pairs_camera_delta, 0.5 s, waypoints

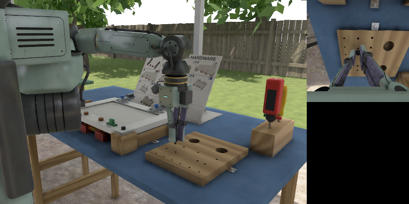R 62 95 755, 1 97 25, 70 -18 69, 11. Base. Camera 360, 0 -97 -26

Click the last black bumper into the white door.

position x=-81 y=-49 z=+51 rotation rx=-0.1 ry=+0.0 rz=+0.1 grip=-11
